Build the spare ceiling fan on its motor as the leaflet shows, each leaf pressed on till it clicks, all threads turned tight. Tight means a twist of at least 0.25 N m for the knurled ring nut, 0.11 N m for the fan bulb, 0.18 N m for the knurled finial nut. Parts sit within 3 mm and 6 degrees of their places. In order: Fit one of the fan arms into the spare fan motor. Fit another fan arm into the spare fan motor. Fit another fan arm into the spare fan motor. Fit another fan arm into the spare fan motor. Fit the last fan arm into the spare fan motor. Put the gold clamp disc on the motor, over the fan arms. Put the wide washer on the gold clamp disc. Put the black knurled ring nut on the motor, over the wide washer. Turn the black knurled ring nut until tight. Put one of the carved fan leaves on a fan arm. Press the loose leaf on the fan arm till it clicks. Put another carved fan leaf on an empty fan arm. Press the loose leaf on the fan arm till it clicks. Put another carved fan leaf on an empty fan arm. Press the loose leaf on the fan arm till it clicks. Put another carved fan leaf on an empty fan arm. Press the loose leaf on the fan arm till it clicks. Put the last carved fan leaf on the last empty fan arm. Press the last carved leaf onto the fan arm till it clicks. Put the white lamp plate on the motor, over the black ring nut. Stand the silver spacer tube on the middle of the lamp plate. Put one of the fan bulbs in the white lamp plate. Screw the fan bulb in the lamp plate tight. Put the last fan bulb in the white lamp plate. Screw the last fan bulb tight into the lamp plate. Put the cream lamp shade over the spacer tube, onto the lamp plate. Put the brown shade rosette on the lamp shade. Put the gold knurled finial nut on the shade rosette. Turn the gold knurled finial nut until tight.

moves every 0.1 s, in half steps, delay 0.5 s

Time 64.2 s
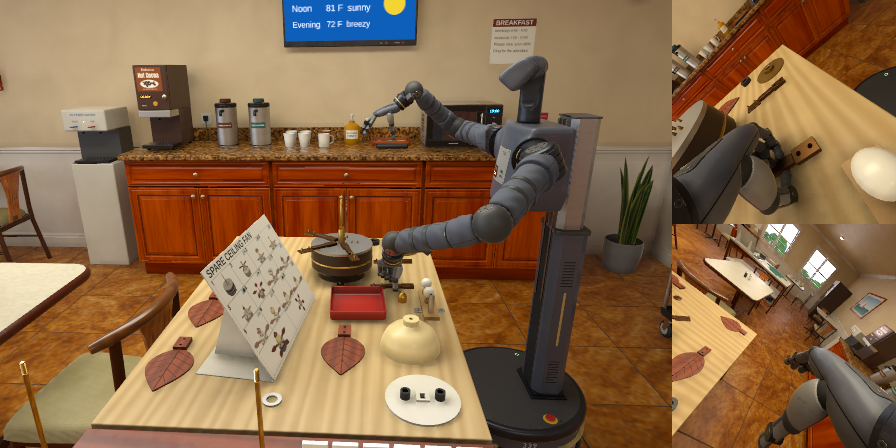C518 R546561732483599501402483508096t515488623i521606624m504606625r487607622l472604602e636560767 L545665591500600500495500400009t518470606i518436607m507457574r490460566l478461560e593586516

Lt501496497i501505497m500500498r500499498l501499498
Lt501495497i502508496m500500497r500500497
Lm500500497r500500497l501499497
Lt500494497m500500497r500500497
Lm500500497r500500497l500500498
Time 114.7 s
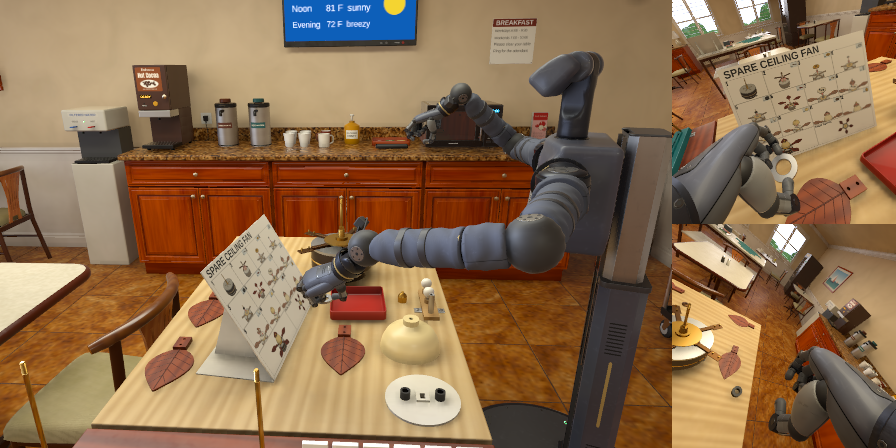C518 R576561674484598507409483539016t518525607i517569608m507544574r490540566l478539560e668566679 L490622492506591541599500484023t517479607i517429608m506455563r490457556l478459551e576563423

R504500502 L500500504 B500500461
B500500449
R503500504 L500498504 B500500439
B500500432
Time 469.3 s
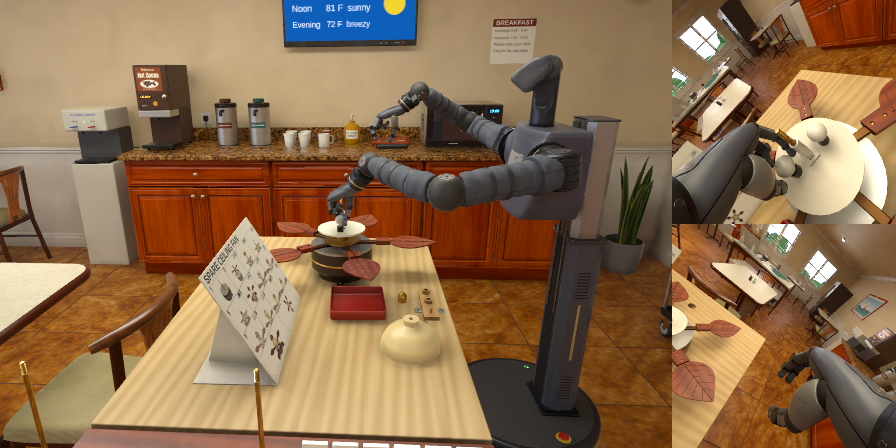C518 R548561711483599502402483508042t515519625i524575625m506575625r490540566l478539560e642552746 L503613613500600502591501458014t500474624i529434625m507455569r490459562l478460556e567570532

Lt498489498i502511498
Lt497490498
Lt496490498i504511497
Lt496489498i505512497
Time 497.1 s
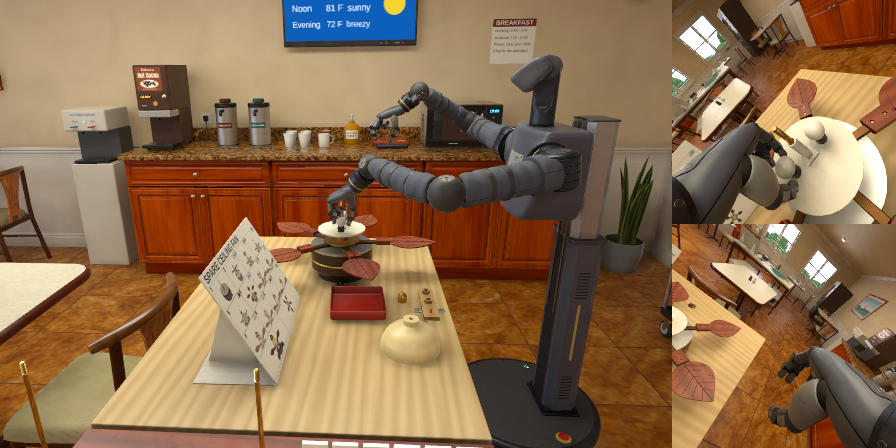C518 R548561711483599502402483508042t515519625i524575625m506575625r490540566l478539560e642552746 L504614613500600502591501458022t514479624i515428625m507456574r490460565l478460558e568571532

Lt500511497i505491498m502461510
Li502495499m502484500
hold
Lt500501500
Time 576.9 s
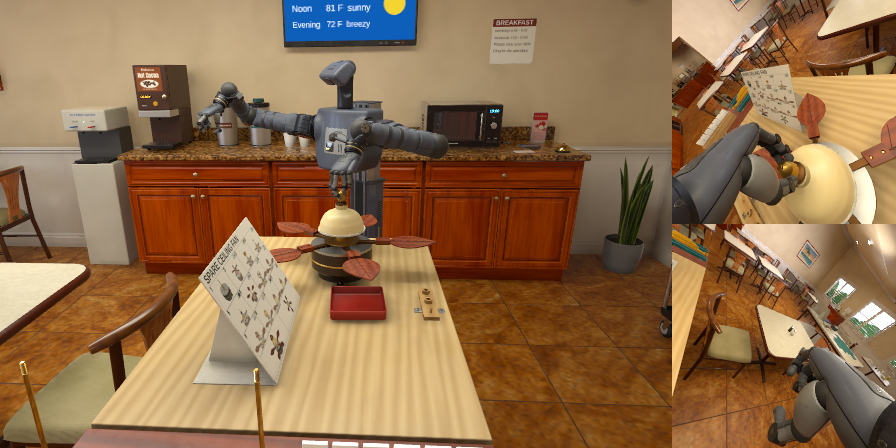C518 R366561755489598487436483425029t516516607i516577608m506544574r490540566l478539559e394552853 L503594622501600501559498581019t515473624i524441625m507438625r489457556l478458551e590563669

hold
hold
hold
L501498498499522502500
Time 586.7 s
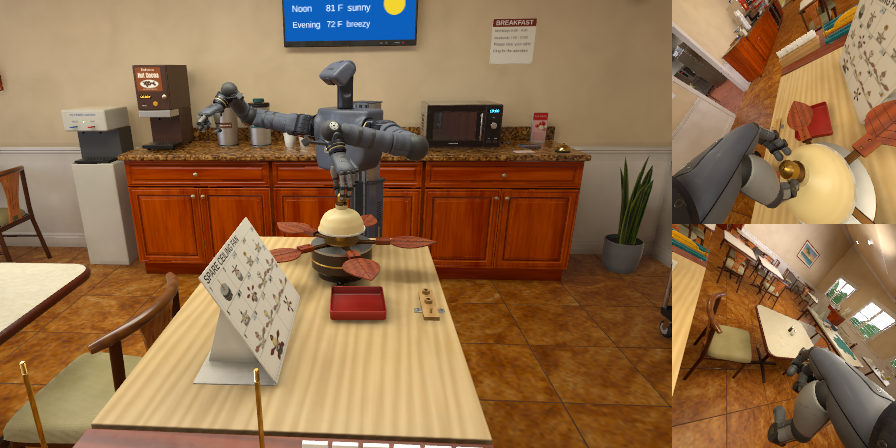C518 R366561755489598487436483425029t516516607i516577608m506544574r490540566l478539559e394552853 L503594621499600500459500591035t515478624i524428626m506428626r490460566l478461559e571563662

Lt500495500i500506500m500506500
L500502500
Lt500495500i499506500m500506500
L500502500500504500500t500501500i499507500m500506500
L500502500500526500500i500506500m500506500
L500502500500552500500i500507500m500501500
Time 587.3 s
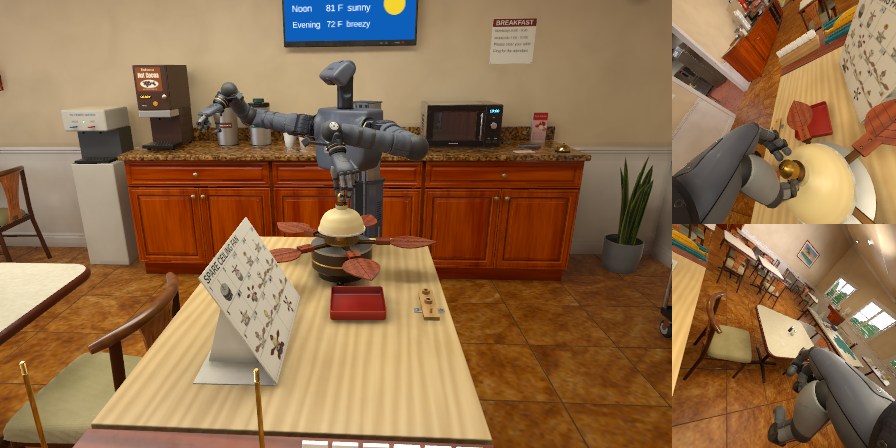C518 R366561755489598487436483425029t516516607i516577608m506544574r490540566l478539559e394552853 L503594621499600500459500591035t515478624i524428626m506428626r490460566l478461559e571563662

L502502501500580500500t500491498i499504498m500504498
L499500502500600500500t501482495i498508496m500507496r500500497l501500498e580494529
L498498504500608500500t502476493i498511495m500511495
L499498502500608500500t501478493r500500497l501499497
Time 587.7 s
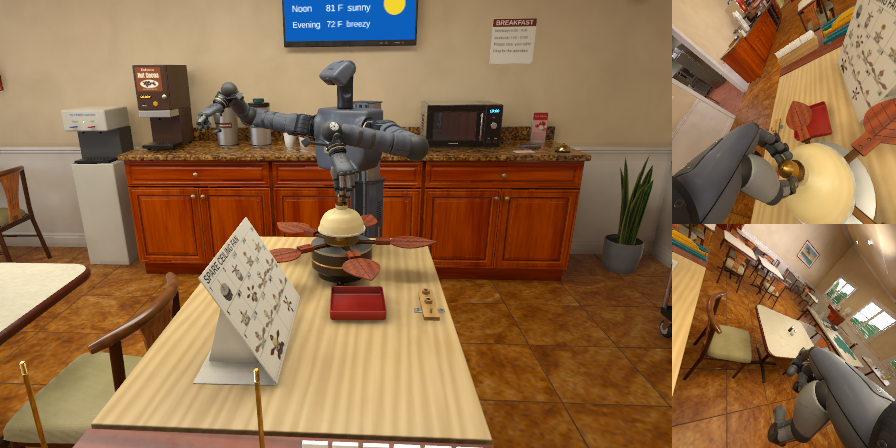C518 R366561755489598487436483425029t516516607i516577608m506544574r490540566l478539559e394552853 L503595621499600500463500593024t515475625i523437626m506436626r490460566l478461559e571563662

L499498502501604503500r500500497
L499498502501600503500l500500498
L500498500501598503500r500500497l500500498
L500498500499596502500
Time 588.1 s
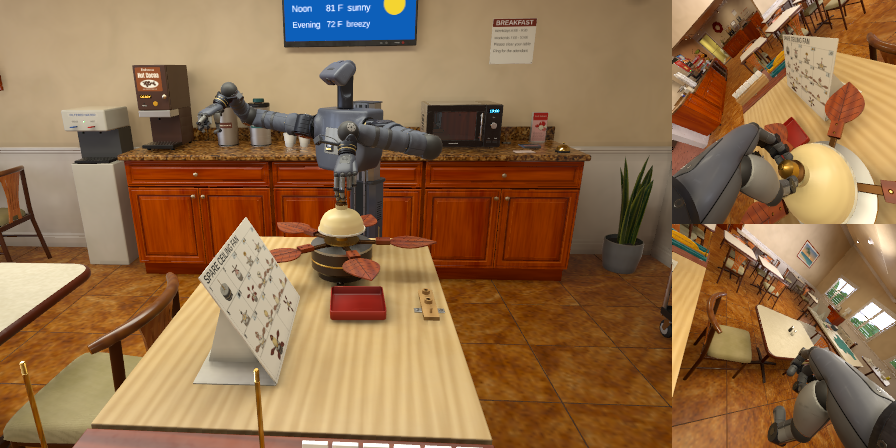C518 R366561755489598487436483425029t516516607i516577608m506544574r490540566l478539559e394552853 L503595621501600501524499597020t516473624i523439625m506438625r490460564l479461558e584563666

L500498500500598500500r500499497l500499498
L500498500500606500500e436504471
L500498500500610500500t500479493l500499498
L500498500500612500500r499499498l500499498
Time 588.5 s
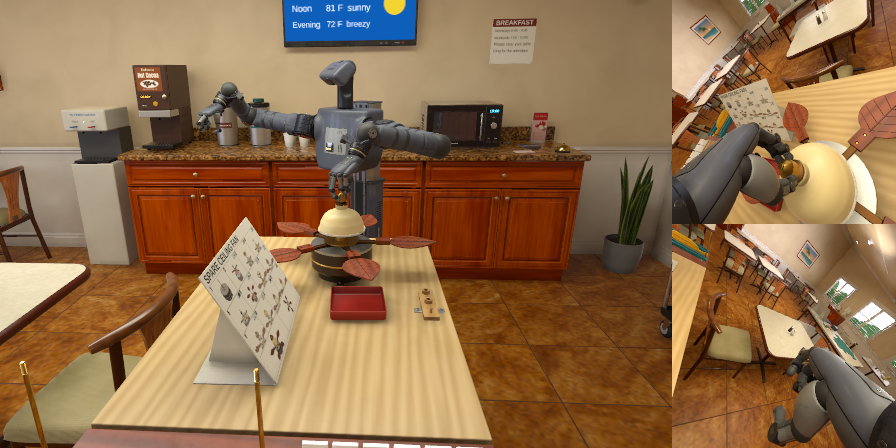C518 R366561755489598487436483425029t516516607i516577608m506544574r490540566l478539559e394552853 L503595622501600501585499553019t516472624i524439625m506438625r490460561l479460555e593563670

L500498500500604500500
L500498500500586500500
L500498500501560498500
L500498500499530497500t498480493r500499500
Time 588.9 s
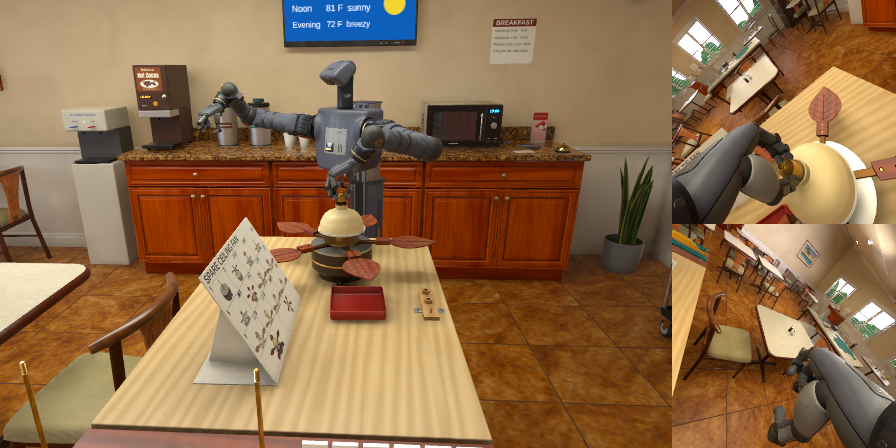C518 R366561755489598487436483425029t516516607i516577608m506544574r490540566l478539559e394552853 L503595622500600500598500480019t517472624i524439625m506438625r490459558l479459553e584565666

hold
L500498500499502497500
hold
hold
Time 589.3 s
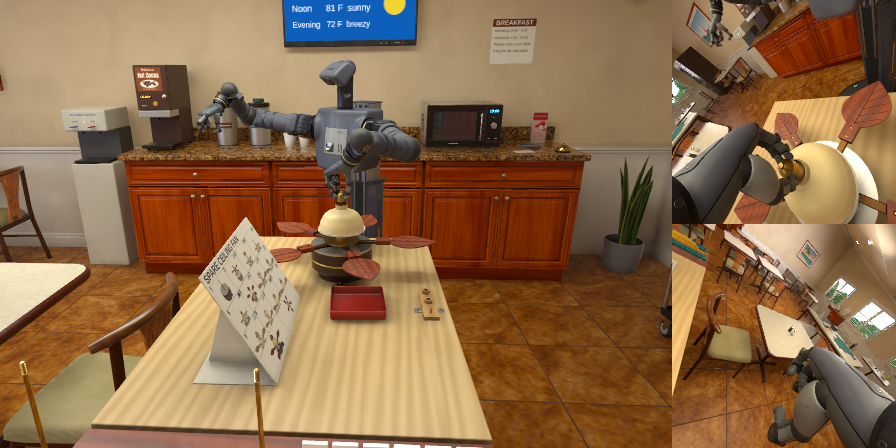C518 R366561755489598487436483425029t516516607i516577608m506544574r490540566l478539559e394552853 L503595622499600500562501422019t517472624i524438625m507438625r490458556l478458551e564565661

L500496500t499488497i499507498m499507497
L498496499498496499500t500498500i500501500m500501500
L498494499498474499500t500501500i500499500m500499500e529496502
L500494500500448500500t500502500i499498500m501497500
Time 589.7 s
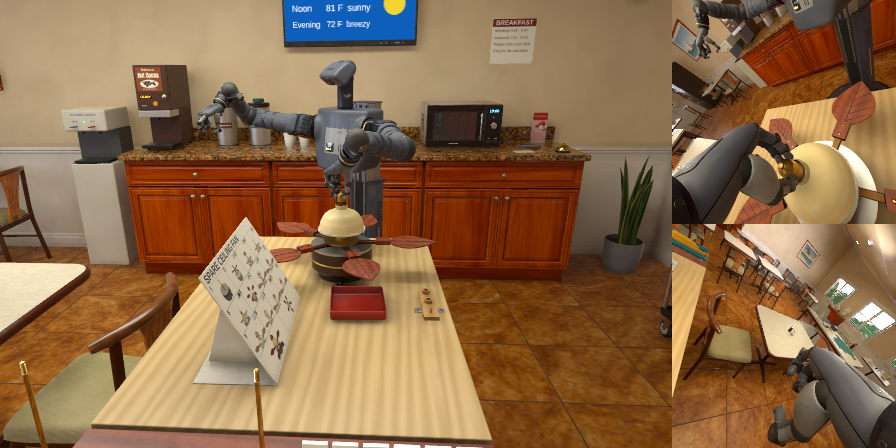C518 R366561755489598487436483425029t516516607i516577608m506544574r490540566l478539559e394552853 L503595622499600500556500417019t517472624i524438625m507438625r490458556l478458551e559564660

L501496498500418500500t499503500i499497500m500496500
L503500499500398500500t500505500i500493500m500492500r500501501l500501501
L502500501500390500500t499505500i500493500r500501504l500500503e608500535
L502498501500388500500t499502500l500501503
L500498500499394502500t499499500r500501507l501503504
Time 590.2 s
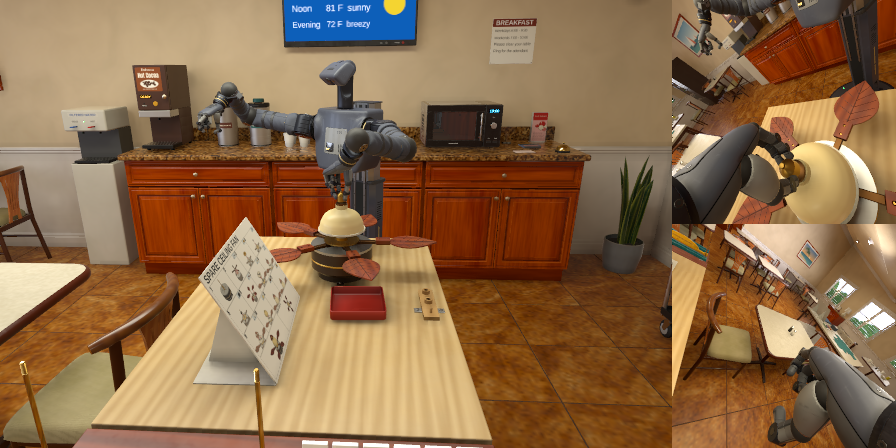C518 R366561755489598487436483425029t516516607i516577608m506544574r490540566l478539559e394552853 L503595622500600500562500421022t517474624i525437626m506437625r490457556l478458551e562564660

L499502502499400502500r500501505l501502504
L500502500499402502500r500501505l501501503
L500498500499402502500r500500502
L500498500500402500500l500500502
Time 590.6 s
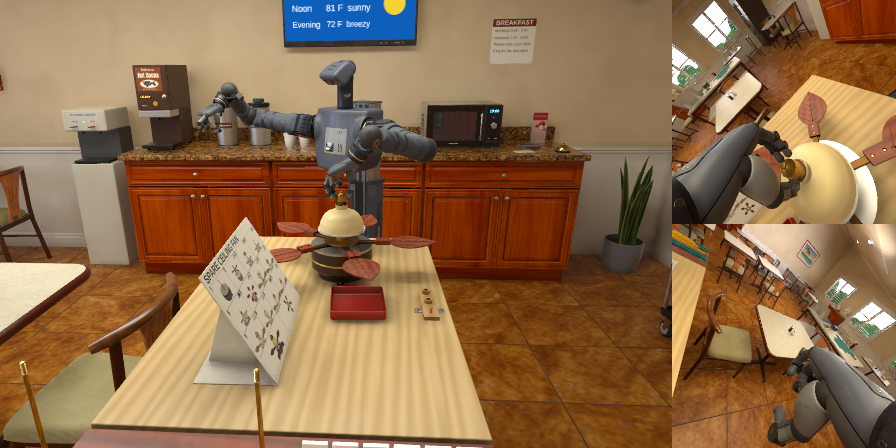C518 R366561755489599487436483425029t516516607i516577608m506544574r490540566l478539559e394552853 L503595621501600500598499479034t516479624i524430626m506430625r490458558l478459552e581565665

L500500500500398500500e465496481
L498500499500392500500
L498500499500390500500
L500500500501396498500e419494468
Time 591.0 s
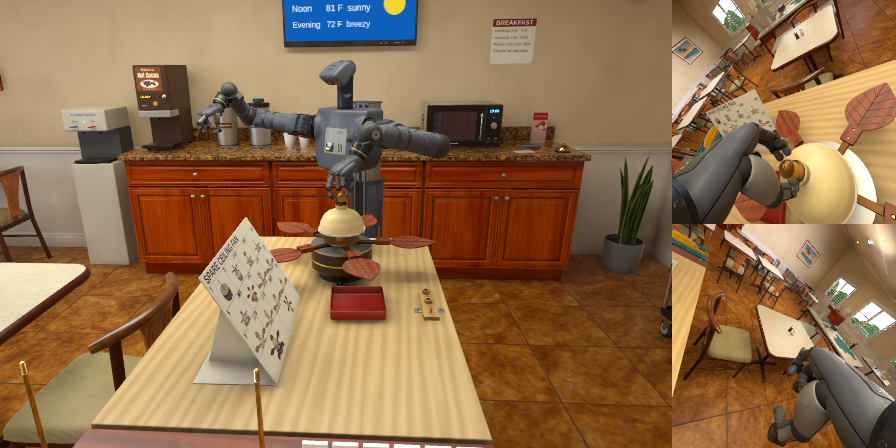C518 R366561755489598487436483425029t516516607i516577608m506544574r490540566l478539559e394552853 L503595622501600500585499553035t515478624i524429626m506429625r490460565l479461557e592563670

L502500501499414497500
L502500501499440497500
L502500501501470498500
L502500501
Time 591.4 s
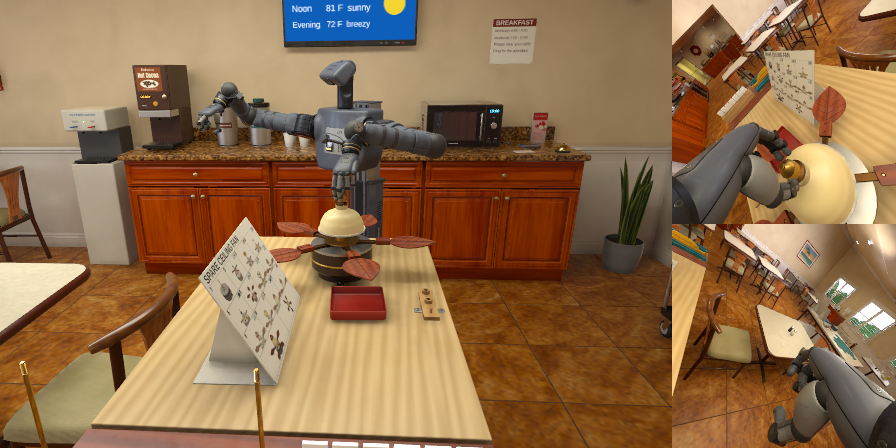C518 R366561755489598487436483425029t516516607i516577608m506544574r490540566l478539559e394552853 L503594622499600501525500597035t515478624i524429626m506429625r490460566l478461559e586563667

hold
hold
L499502502t500495500i500506500m500505500
hold
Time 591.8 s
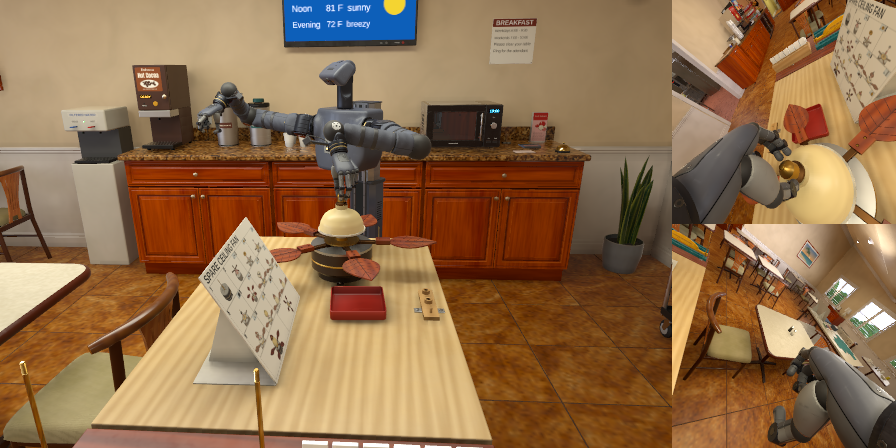C518 R366561755489598487436483425029t516516607i516577608m506544574r490540566l478539559e394552853 L503594621499600499463500593035t515478624i524429626m506429625r490460566l478461559e572562662

L500504500t500496500i500506500m500505500
L500502500500504500500t500496500i500506500m500505500
L500502500500526500500t500496500i500506500m500505500
L501500498500552500500t500501500i500507500m500502500
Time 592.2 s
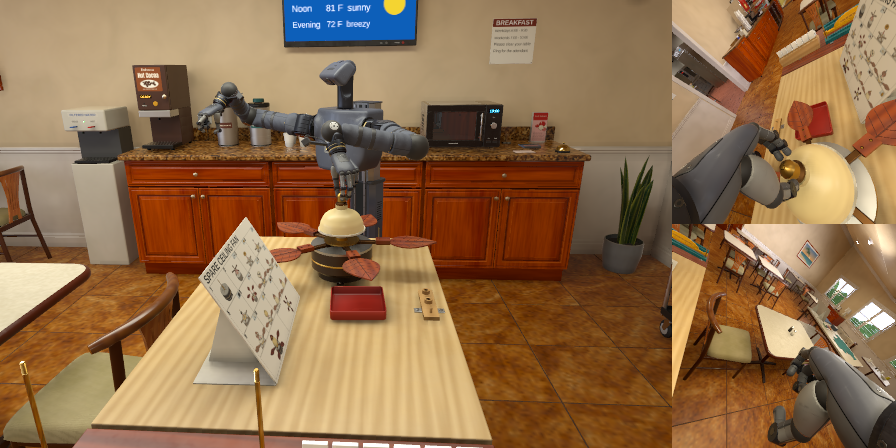C518 R366561755489598487436483425029t516516607i516577608m506544574r490540566l478539559e394552853 L504594621500600500459500591034t515478624i524429626m506429625r490460566l478461559e571562662

L503500499500580500500t500496499i499503499m500502499
L502502501502600501500t500486496i498506497m500506497r500500498l501499498
L501502503500608500500t501477493i498509496m499509496r500500497
L502500501500606500500t501476492i498511496m499510496r500500497l501500497e560494528
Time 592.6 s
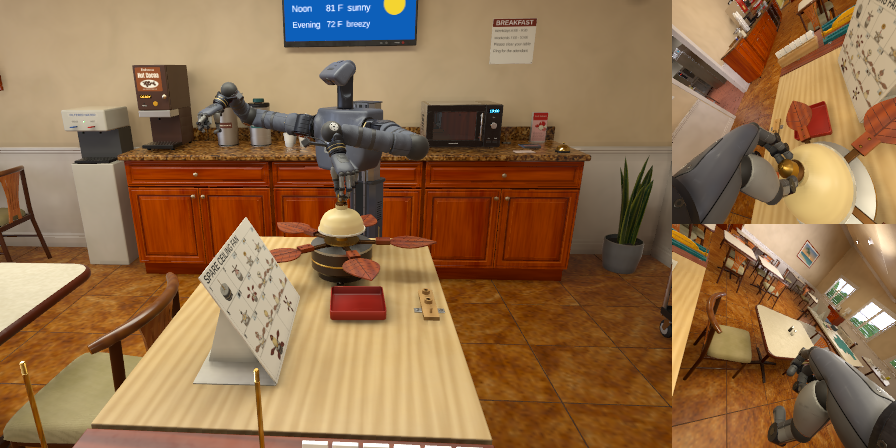C518 R366561755489598487436483425029t516516607i516577608m506544574r490540566l478539559e394552853 L503595622500600500463500593022t515473624i524437626m506435626r490460566l478461559e571563662

L501500498500602500500r500500497l500500498
L501500498501596503500t500478493r500500497l500500498
L501500498501594503500r500500497l500499498
L502500496501592503500r500500497l501499498
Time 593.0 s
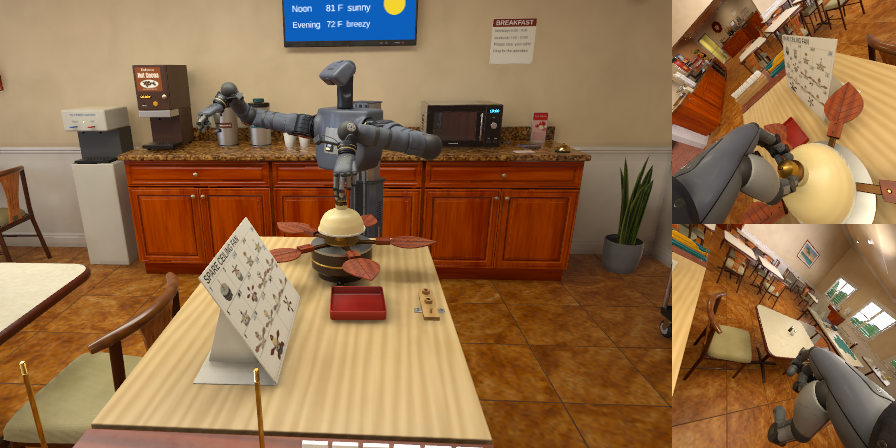C518 R366561755489598487436483425029t516516607i516577608m506544574r490540566l478539559e394552853 L503595622500600501525499597019t516472624i524439625m506437625r490460565l479461558e584563666

L500500496500594500500
L500500496500602500500t499478492r500499497l500499498
L499500497502610501500e419500466
L499500497502612501500
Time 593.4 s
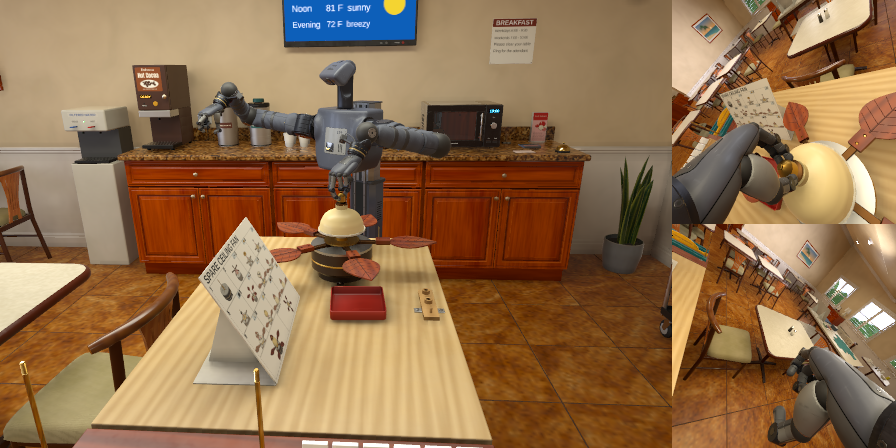C518 R366561755489598487436483425029t516516607i516577608m506544574r490540566l478539559e394552853 L503595622501600500584499554018t517471624i523439625m506437625r490460561l479460555e593563670

L497500496500608500500r499499499l500499499
L496500498500590500500
L496498498501566498500
L496498498501536498500t497478493i498512496r500499499
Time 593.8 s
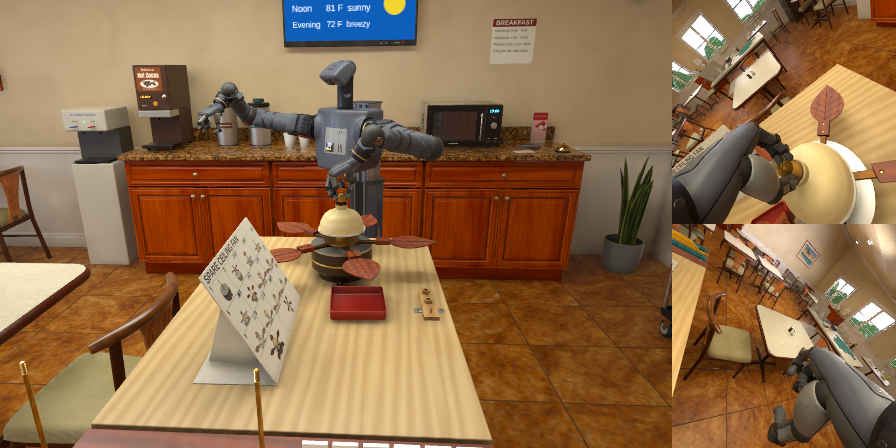C518 R366561755489598487436483425029t516516607i516577608m506544574r490540566l478539559e394552853 L504595622501600500599499484018t517471624i524439625m506437625r490459558l479459553e585565667

hold
L496498498500502500500
hold
hold
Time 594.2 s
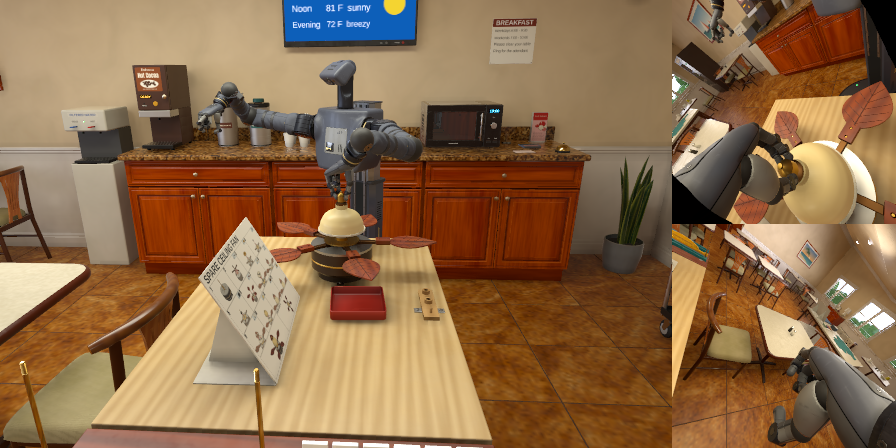C518 R366561755489598487436483425029t516516607i516577608m506544574r490540566l478539559e394552853 L504595622500600499564500423018t517471624i524439625m506437625r490458556l478458551e565564661

Lt498485495i499508497m500507497
L494496499500496500500t499495499i500502499m500502499
L494496499500474500500t500501500i500499500m500499500
L496496500500448500500t500502500i499498500m500498500
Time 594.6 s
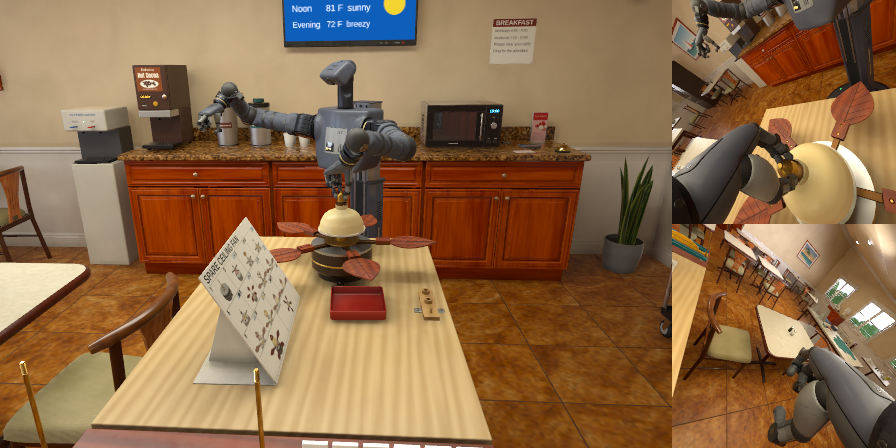C518 R367560755489598487436483425029t516516607i516577608m506544574r490540566l478539559e394552853 L504595622500600500556500417018t516471624i524439626m506437625r490457556l478458551e560563660

L498496499500420500500t499503500i499497500m500496500e588508518
L500498500500398500500t499503500i500495500m500495500r500500501
L502498501500390500500t499505500i500492500m500494500r500503503l500500503
L502498501499390502500t499504500i500494500r500502506l501502505
L500498500499394502500t499501500r500501504l501504504e573488532
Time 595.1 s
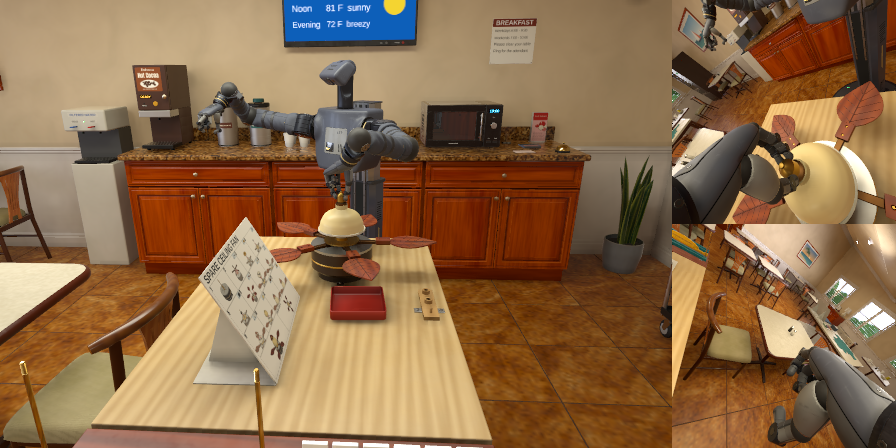C518 R366561755489598487436483425029t516516607i516577608m506544574r490540566l478539559e394552853 L503595622500600500566500425022t517473625i524437626m506436625r490457556l478458551e562563660

L500500500501398503500r500500503l501502503
L498500499499404502500r500500502l500501503
L500500500499406502500r500500502
L500500500500404500500r500500502
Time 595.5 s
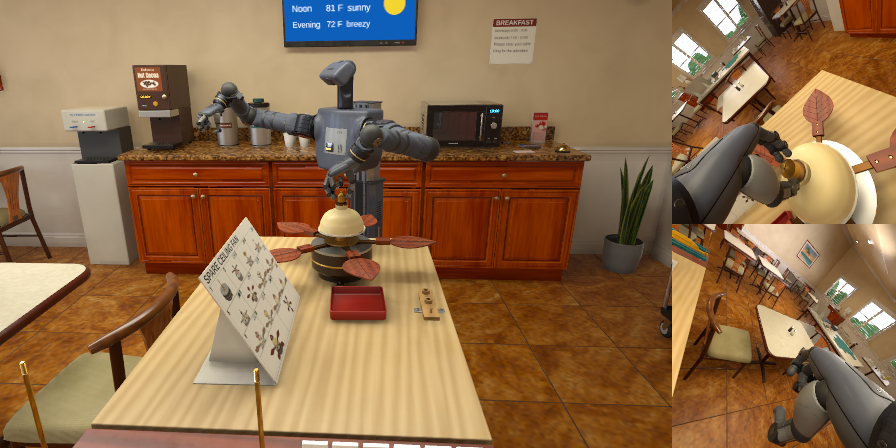C518 R366561755489598487436483425029t516516607i516577608m506544574r490540566l478539559e394552853 L503595622501600500599499489034t516478625i524430626m506430625r490459558l478458553e581565665

L500500500500400500500r500500502l500500501
L498500499500394500500r500500502e449492473
L498500499500390500500
L500498500500394500500r500500501
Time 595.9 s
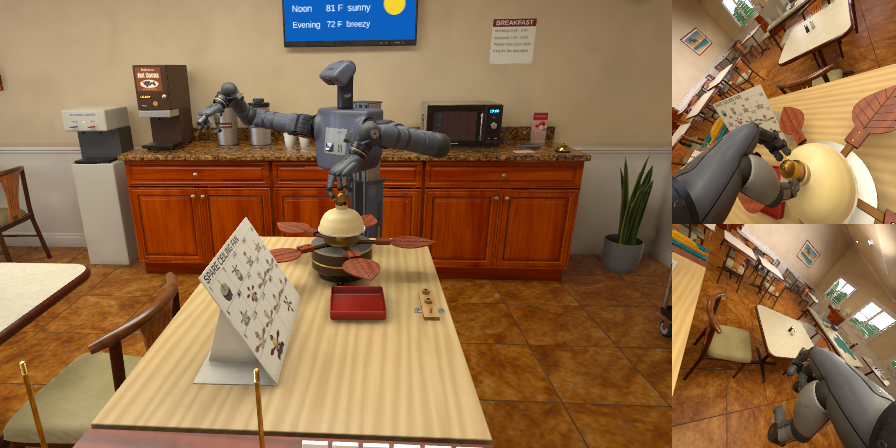C518 R366561755489598487436483425029t516516607i516577608m506544574r490540566l478539559e394552853 L503595622501600500580500560035t515478625i524428626m506428625r490460563l479461558e593563670

L502500501501412498500i500501500
L502500501502438496500
L502502501501468498500
L502502501501490498500
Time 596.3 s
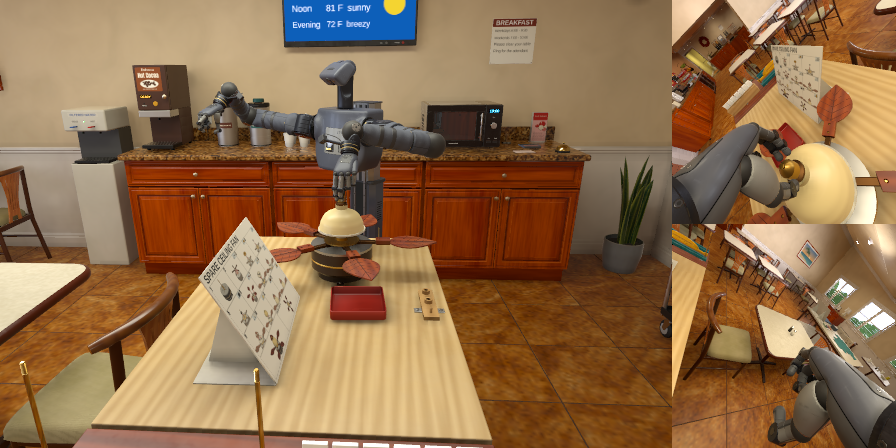C518 R366561755489598487436483425029t516516607i516577608m506544574r490540566l478539559e394552853 L503595621499600500517500599035t515478625i524428626m506428625r490460565l478461559e587562667

L502500501501498498500
hold
Lt500494500i500506500m500505500
L499502502
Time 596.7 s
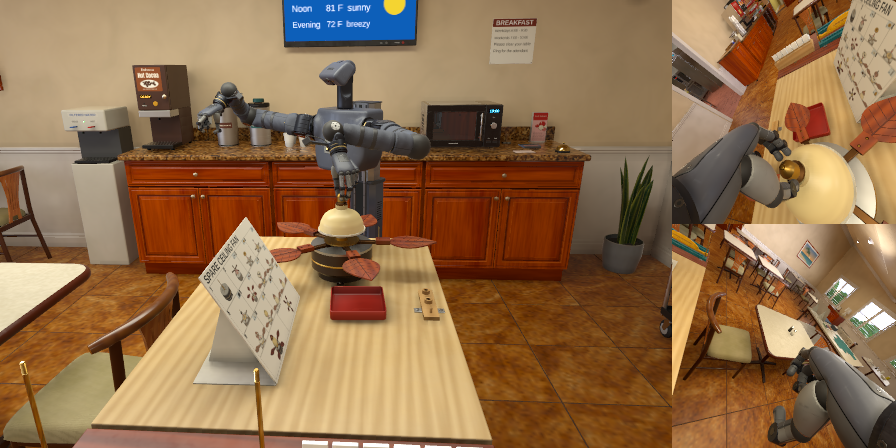C518 R366561755489598487436483425029t516516607i516577608m506544574r490540566l478539559e394552853 L503594621499600500461500592035t515478625i524429626m506428625r490460566l478461559e573562662

Lt500494500i500506500m500505500
L500504500t500500499i500506500m500505500
L501504498500508500500t500501500i500506500m500505500
L501502498500530500500i500501500m500505500
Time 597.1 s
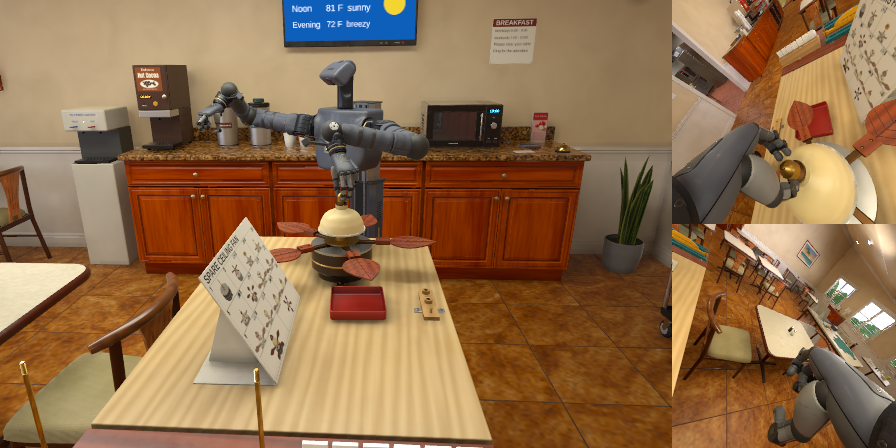C518 R366561755489598487436483425029t516516607i516577608m506544574r490540566l478539559e394552853 L504594621500600500459500591034t515478625i524429626m506429625r490460566l478461559e571562662

L500502500500558500500t500494499i499504499m500501499
L499502502502586501500t501484496i499508497m500504498r500499498l501499498e574494523
L499500502502602501500t502478493i498511496m500507497r500500497
L499498502500608500500t502478493i498512496m500508497r500500497l501499497
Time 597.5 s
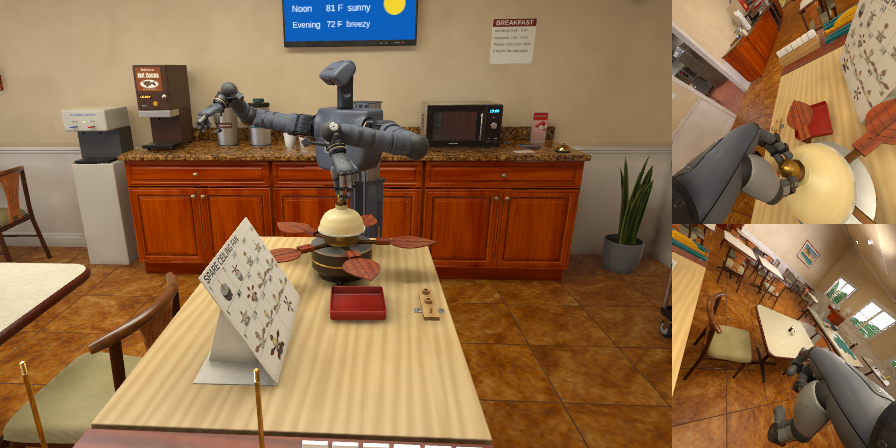C518 R366561755489598487436483425029t516516607i516577608m506544574r490540566l478539559e394552853 L503595622500600500460500592023t515474624i524437626m506436625r490460566l478461559e571562662

L499498502499606502500i498512496m500509496r500500497
L500498500501600503500t501479493r500500497l500500498
L500498500501596503500r500500497l500500498
L500498500499594502500r500500497l500500498
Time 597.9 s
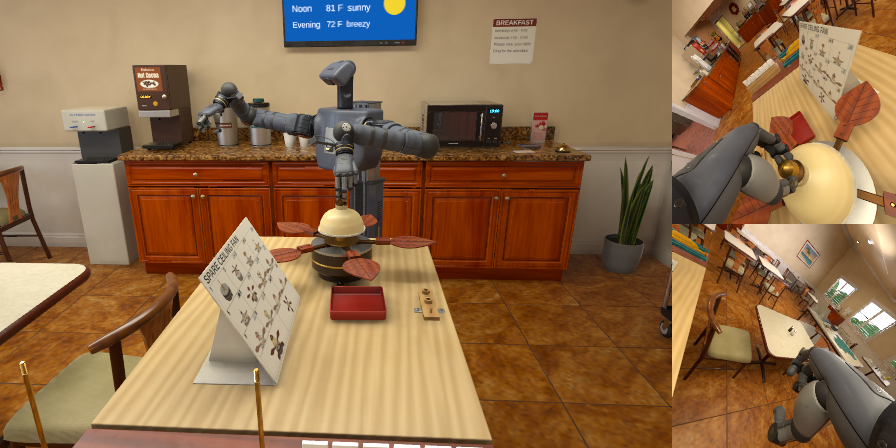C518 R366561755489598487436483425029t516516607i516577608m506544574r490540566l478539559e394552853 L503595621500600501509499600020t516472624i524438626m506437625r490459565l479461558e581562665

L498498499500592500500
L498498499500594500500r500499497l500499498e459502478
L500500500500604500500
L500498500500610500500
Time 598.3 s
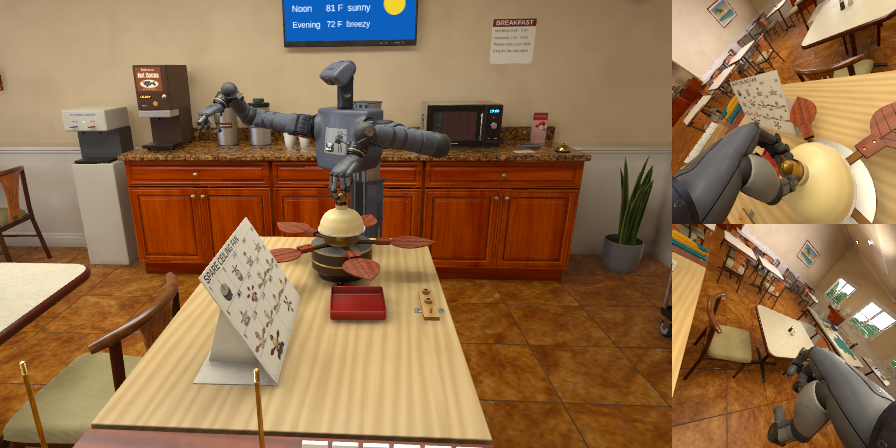C518 R366561755489598487436483425029t516516607i516577608m506544574r490540566l478539559e394552853 L503595622501600501576499565019t516472624i524438626m506438625r490460561l479460555e592563670

L498498499500612500500t500479493m500508497r500499499l500499499
L498498499501604498500
L500498500501586498500
L499498502501560498500r499499499e431482488
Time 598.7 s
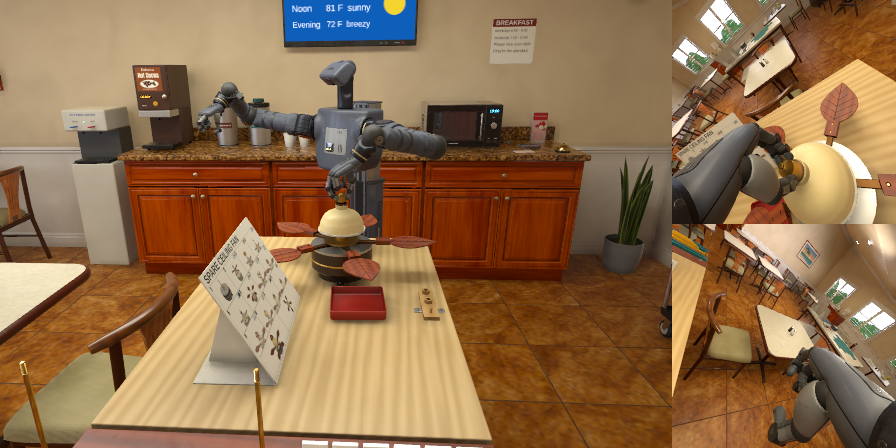C518 R366561755489598487436483425029t516516607i516577608m506544574r490540566l478539559e394552853 L503595622501600500600499501019t516472624i524438626m506438624r490459558l478459553e588564668

L499498502501530498500
L500498500499510497500
hold
hold
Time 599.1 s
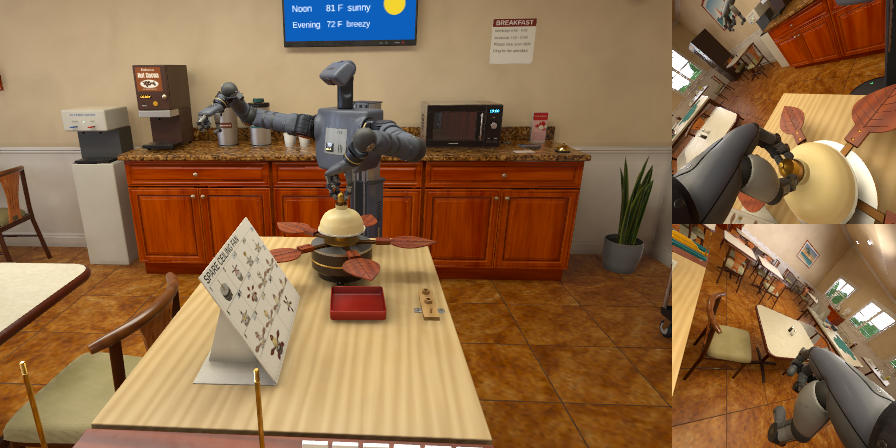C518 R366561755489598487436483425029t516516607i516577608m506544574r490540566l478539559e394552853 L503595622499600500571500430019t517471624i525438626m506438625r490458556l478458551e569564661

Lt499487497i498508498m500505498
L498496499500496500500t500498500i500501500m500501500
L498496499500474500500t500501500i500499500m500499500
L498496499500448500500t500502500i500498500m500497500
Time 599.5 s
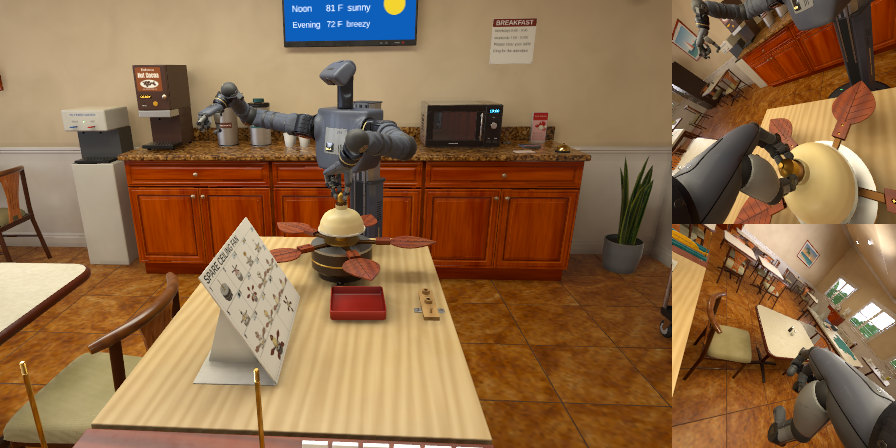C518 R366561755489598487436483425029t516516607i516577608m506544574r490540566l478539559e394552853 L504595622499600500556500417019t517471624i525438626m506438625r490458556l478458551e560562660

L500496500500420500500t500503499i500497499m500496499
L502498501500398500500t500505499i500492499m500493500r500501501l500501501
L504498502500390500500t499505500i499493500r501503503l500500503e608500535
L502500501500390500500t499502500m500496501r500502506l500501504
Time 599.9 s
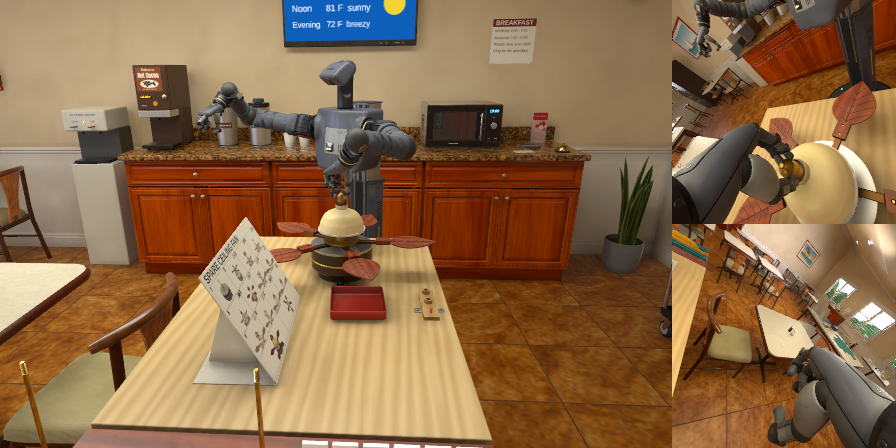C518 R366561755489598487436483425029t516516607i516577608m506544574r490540566l478539559e394552853 L503595622500600500559500419021t517473625i525437626m506437625r490458556l478458551e560562660

L499500502499396502500t499499500i499499500l501502506
L497500501499402502500r500500503l501502503
L500500500499406502500r500500502l500500502
L500500500499408502500r500500502l500500502
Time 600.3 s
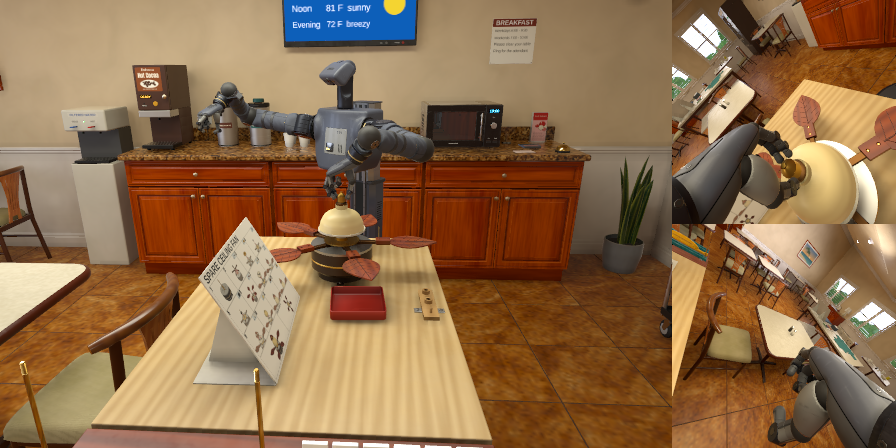C518 R366561755489599487436483425029t516516607i516577608m506544574r490540566l478539559e394552853 L503595621501600500595499470032t517478624i525431625m506431625r490458557l478459552e576565663

L500500500500406500500r500500502e494492494
L500500500500400500500r500500502
L498500499500394500500r500500502
L498500499500390500500
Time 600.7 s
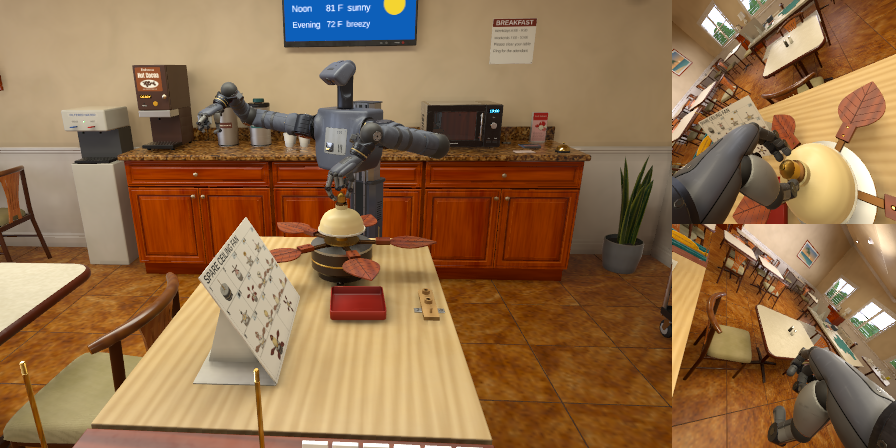C518 R366561755489598487436483425029t516516607i516577608m506544574r490540566l478539559e394552853 L503595622501600500590499544034t516478624i524429625m506429625r490460562l478460557e591563670

L500498500500394500500e420494467
L503500499501410498500
L502500501502434496500
L501500503502464496500
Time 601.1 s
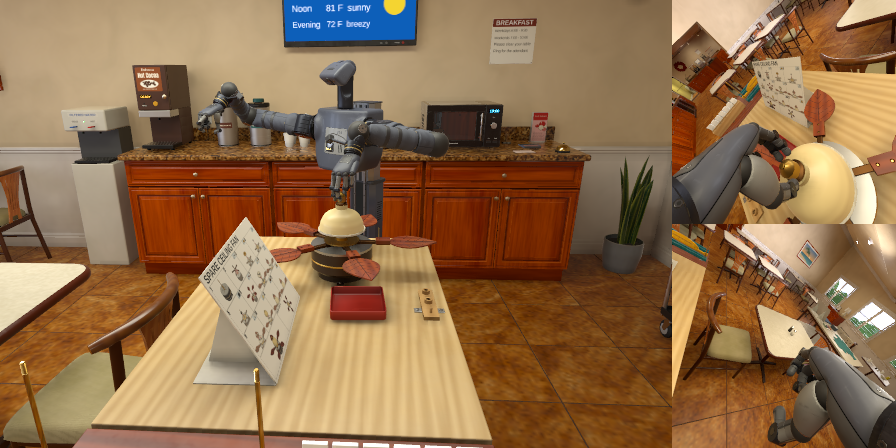C518 R366561755489598487436483425029t516516607i516577608m506544574r490540566l478539559e394552853 L504595622500600500538500592034t516478624i524428625m506429625r490460565l478460559e590562669

hold
hold
L500500500500500500500
L500500500i500501500m500501500
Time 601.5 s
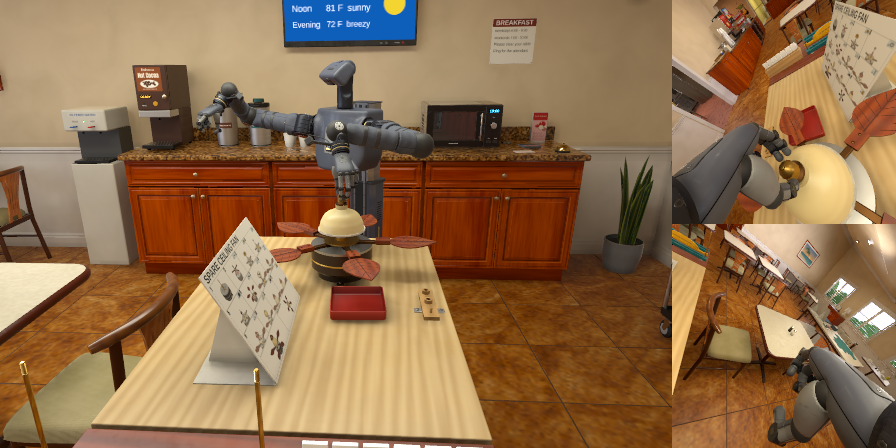C518 R366561755489598487436483425029t516516607i516577608m506544574r490540566l478539559e394552853 L503595621499600500469500595034t516478624i524428625m506429625r490460566l478460559e576561663

L500502500t499496501i500505500m500505500
hold
L500502500t500496500i500505500m500505500
L500502500t500494500i500505500m500505500
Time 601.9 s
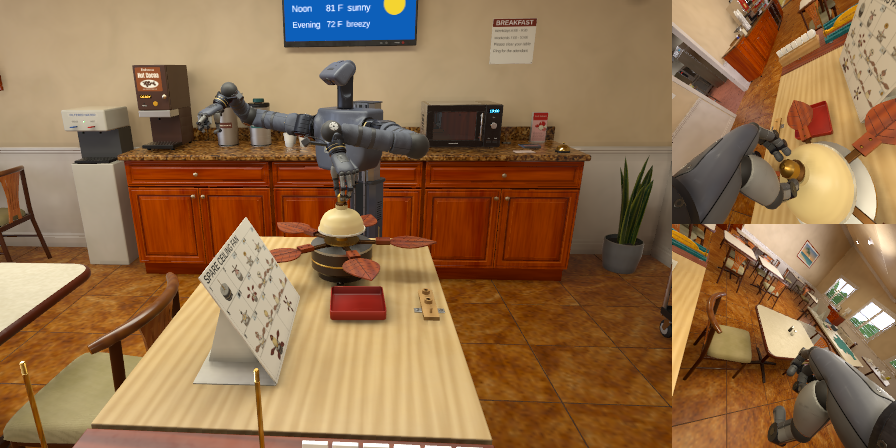C518 R366561755489598487436483425029t516516607i516577608m506544574r490540566l478539559e394552853 L504595622500600500459500591034t516478624i524428625m506429625r490460566l478460559e571561662

L500502500500516500500i500505500m500505500
L500502500500542500500t500500499i500505500m501500500
L500502500500570500500t500501499i500506499
L502502501500594500500t500492498i500503499m500504498e577494525
L502500501500606500500t500482496i499505498m499509497r500499498l501500498
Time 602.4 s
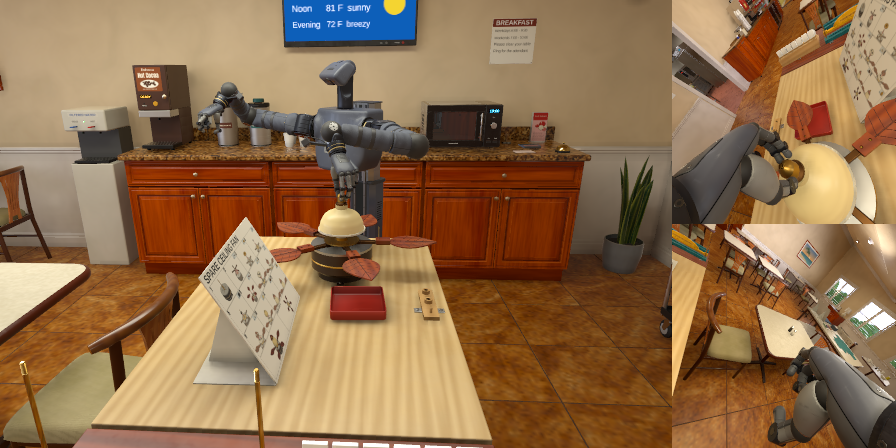C518 R366561755489598487436483425029t516516607i516577608m506544574r490540566l478539559e394552853 L503595621500600500459500591026t515474625i524434625m506434625r490460566l478460559e571562662

L502500501502608501500t501474493i498508497m499511496r500500497
L503500499502604501500t501475492i498510497m500511496r500500497l501500497
L502500496499598502500t500476492i498511496m500512495r500500497
L502500496499594502500r500500497l500500498
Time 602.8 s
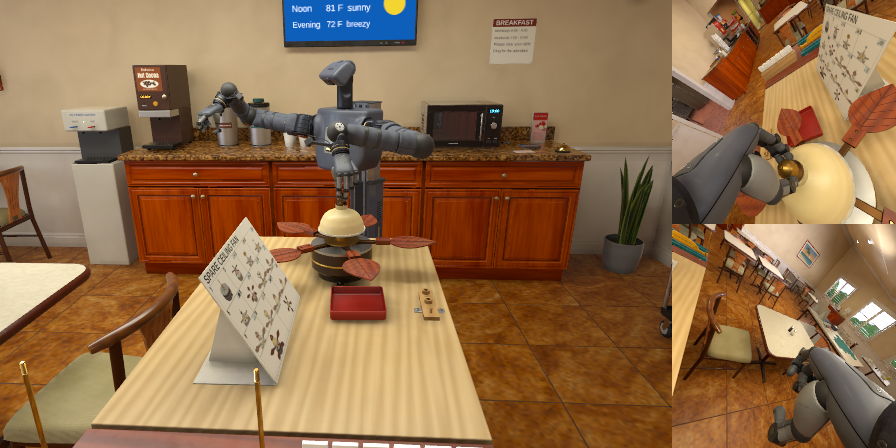C518 R366561755489598487436483425029t516516607i516577608m506544574r490540566l478539559e394552853 L503595621500600500487500599022t516474624i524439626m507435626r490460566l478460559e578562664

L502500496501594503500r500500497l500500498
L500500496501594503500r500500497l500499498
L500500496502598501500
L499500497500606500500t499476491r500499498l500499498e429500467
